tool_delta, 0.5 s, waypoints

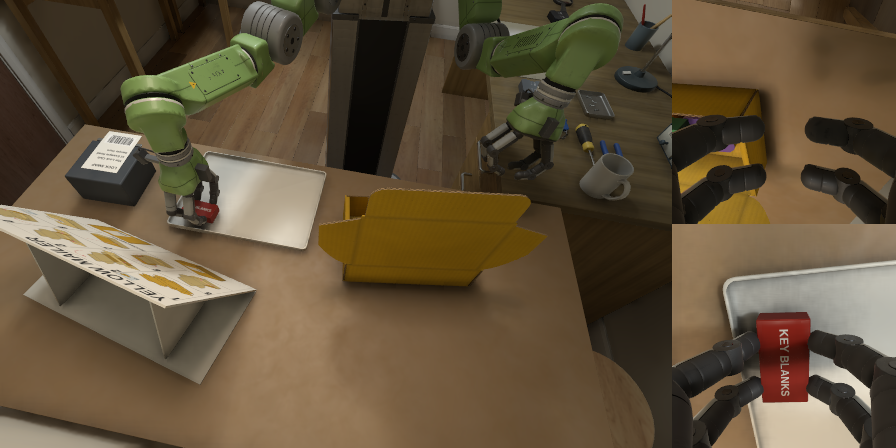R -252 605 446, 0 100 0, 25 0 97, 31, tips 19 -23 146, 18 24 146, -18 24 146, -18 -23 146. L 366 511 488, -18 95 -25, 98 17 -6, 24, tips 18 20 130, 18 -20 130, -18 -19 130, -18 20 131. Base. Camera 642, 5 82 56, 100 -6 0

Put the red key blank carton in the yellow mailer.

R500500470500500500485t500514496i500480494m500479493r500520493 L500500500500500500499t500499500i500500500m500500500r500501500 B500500500
